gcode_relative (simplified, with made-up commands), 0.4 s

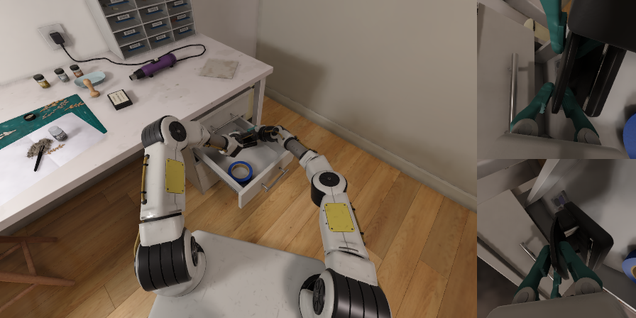R 685 116 131, 46 70 -55, -50 -31 -81, 8. L 651 176 128, 83 12 -55, -49 -30 -81, 8. Camera 17 18 807, 59 14 -80, 23 -97 0

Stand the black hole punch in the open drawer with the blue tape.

T1 G91 G1 X-0.3 Y-0.4 Z-6.0 A0.1 B-0.3 C-0.2 S0.0
T2 G91 G1 X0.2 Y-0.1 Z-6.9 A0.0 B0.0 C0.0 S0.0
